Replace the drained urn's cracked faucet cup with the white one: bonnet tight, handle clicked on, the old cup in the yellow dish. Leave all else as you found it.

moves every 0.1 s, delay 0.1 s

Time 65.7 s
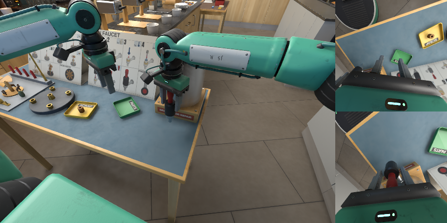C544 R504595355500600500416500554053e579533301 L448579358500600500432500573043e368541317

R500499499501443500500
R500499498500444499500e499509502
R501499498500443499500
R501499499500447500479
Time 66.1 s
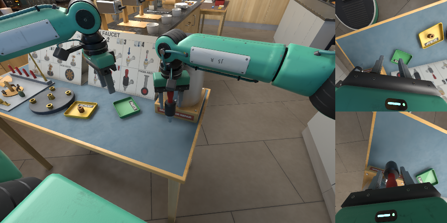C544 R503595355500600500403500474053e580538302 L448579358500600500432500573043e368541317

R501499499500466500500
R500499499501492500500
R501499499500522500500
R501499499500545500500e496491499
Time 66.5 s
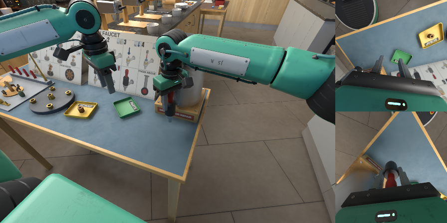C544 R503595355500600500418500442040e581540303 L448579358500600500432500573043e368541317

R501499499500556500500
R501499499500558500500
R501499499500557500500
R501499499500557500500
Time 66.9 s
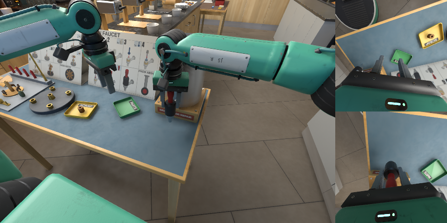C544 R503596355500600500402500518040e580536302 L448579358500600500432500573043e368541317

R502499499500557500500
R502499499499558500500e494489498
R502499498499558501500
R502499498500558500500
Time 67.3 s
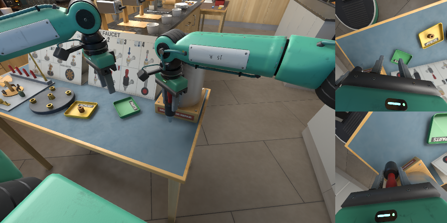C544 R503596355500600500446500584040e579532301 L449579358500600500432500573043e368541317

R502499498500558500500
R502499498499558500500
R503499498499558500500e492487497
R503499497499554500500
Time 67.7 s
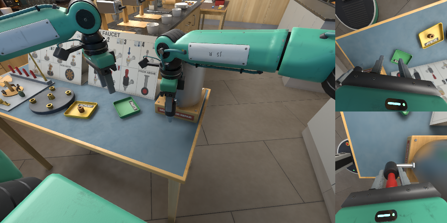C544 R503596355500600500527500596040e577528300 L449579358500600500432500573043e368541317

R502499497499535500500
hold
R502499497499503500500
hold
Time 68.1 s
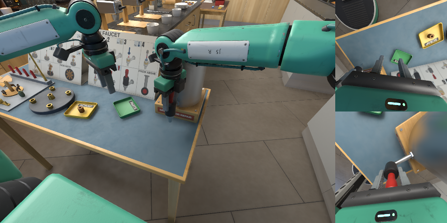C544 R503596355500600501563500578040e576523298 L449579358500600500432500573043e368541317

hold
R502499497499500500512
hold
hold
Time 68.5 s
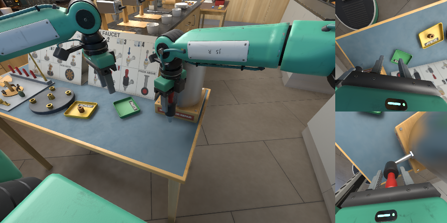C544 R503596355500600500563500578052e576523299 L449579358500600500432500573043e368541317

hold
R500499498500496500500
R500499498500477500500
R501499498501457500500
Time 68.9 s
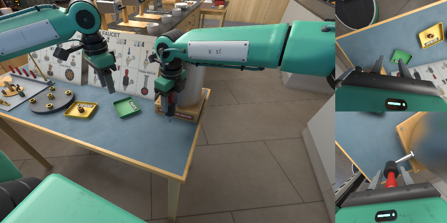C544 R503596355500600500558500581052e576524299 L448579358500600500432500573043e368541317

R502499499501447500500
R501499499500444500500
R500499499500444499500e500512504
R500500498501445499500
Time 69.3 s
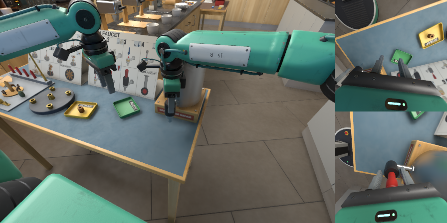C544 R504596355500600500485500599052e578529300 L448579358500600500432500573043e368541317

R500499498501444500500
R501499498500444500500
R501499499500445500500
R501500499500445500500
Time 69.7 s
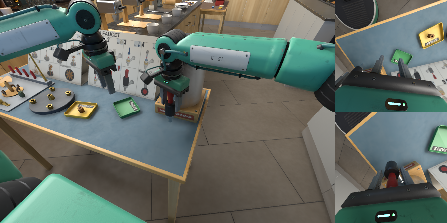C544 R503596355500600500417500556052e579534301 L448579358500600500432500573043e368542317

R500499499501445500500e499508502
R500499498501444499500
R500498498501444499500
R501499499500448500500
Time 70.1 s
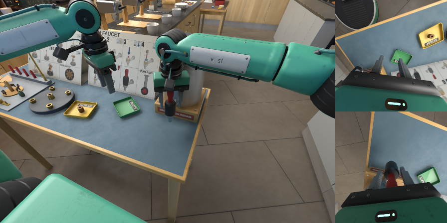C544 R503595355500600500402500478052e580537302 L448579358500600500432500573043e368541317

R501500499500467500500
hold
R500499498500498500500
R501499498500500500460
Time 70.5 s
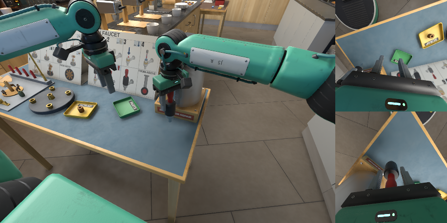C544 R503596355500600500418500442052e580540303 L448579358500600500432500573043e368541317

R501499499500500500460
R501499499500500500460
hold
R501499499500504500500
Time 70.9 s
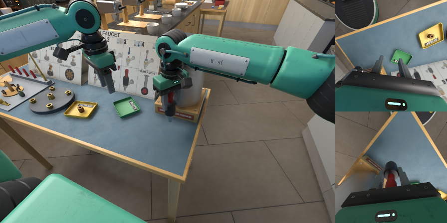C544 R503596355500600500419500442040e581540303 L448579358500600500432500573043e368541317

R501499499500523500500
R501499499500544500500
R501499499500554500500e496491499
R501499499500556500500
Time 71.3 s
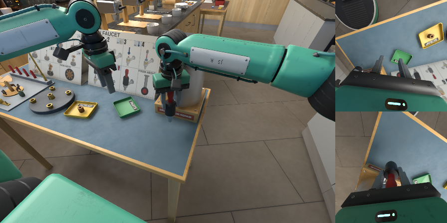C544 R503596355500600500402500480040e580538302 L448579358500600500432500573043e368541317

R501499499500557500500
R502499499500556500500
R502499499500556501500
R502499499500556501500e496489498
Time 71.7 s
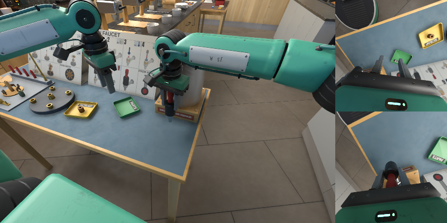C544 R503596355500600500418500558040e580534302 L449579358500600500432500573043e368541317

R502499499500557501500
R502499498500557500500
R503499498500557500500
R502499498500556500500
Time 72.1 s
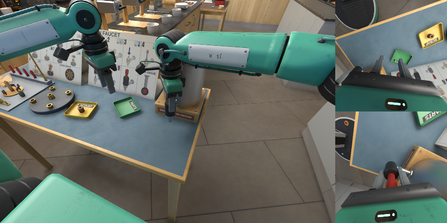C544 R503596355500600500486500599040e578530300 L449579358500600500432500573043e368541317

R502499498500558500500e492487497
R501499498500556501500
R500499498501535500500
R501499498500514500500
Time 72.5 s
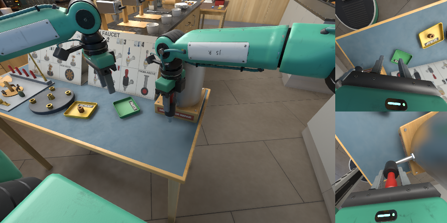C544 R503596355500600500558500581041e576525299 L448579358500600500432500573043e368541317

hold
hold
R500499499
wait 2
R500499499500502500525
hold
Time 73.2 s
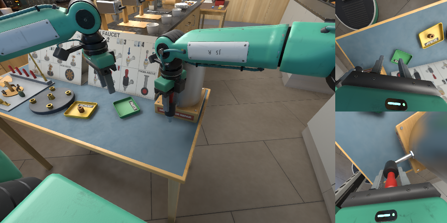C544 R504596355500600500562500578040e576524299 L448579358500600500432500573043e368541317

hold
hold
R501493498500499500500
R501482498500495500500
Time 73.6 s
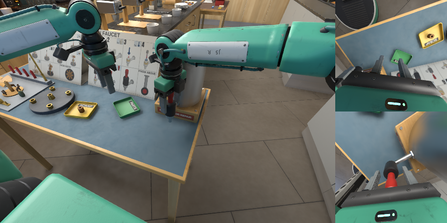C544 R503596355501600500563500578065e576524299 L448579358500600500432500573043e368541317

R500472498501492500500
R500465498501490500500
R501461498500489500500
R501460499500489500500
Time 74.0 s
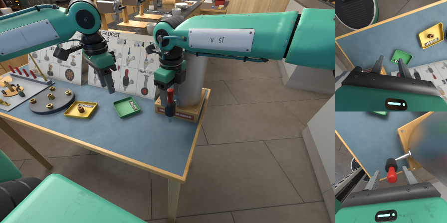C544 R503586355501600500555499584065e576520297 L448579358500600500432500573043e368541317

R502466492500489500509
R503473479500487500500
R504482469500487500510
R505490465500488500500e517489490
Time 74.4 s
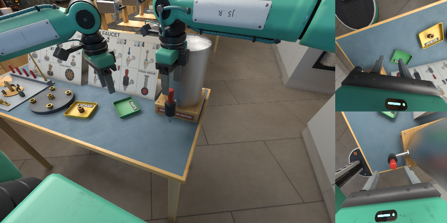C544 R504572351501600500539500592074e578515294 L448579358500600500432500573043e368541317

R504495468500491500506
R503498475499493500500
R502499484499496500500
R501500492
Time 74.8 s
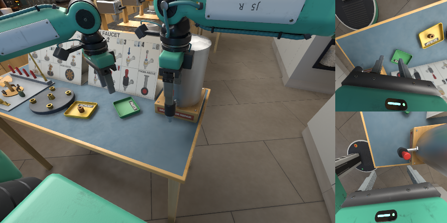C544 R505569339500600500526500597090e585511290 L448579358500600500432500573043e368541317

R501499497
hold
hold
hold
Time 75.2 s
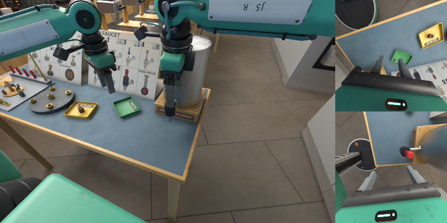C544 R506569337501600500524500597090e585510290 L448579358500600500432500573043e368541317

hold
hold
hold
hold
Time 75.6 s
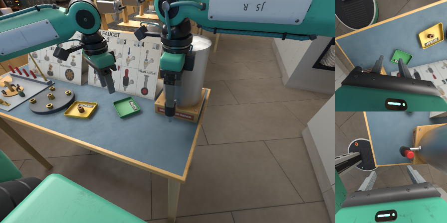C544 R506569338500600500525500597090e585510290 L448579358500600500432500573043e368541317

hold
hold
hold
hold
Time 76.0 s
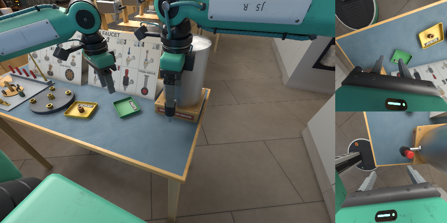C544 R506569338500600500525500597090e585510290 L448579358500600500432500573043e368541317

done
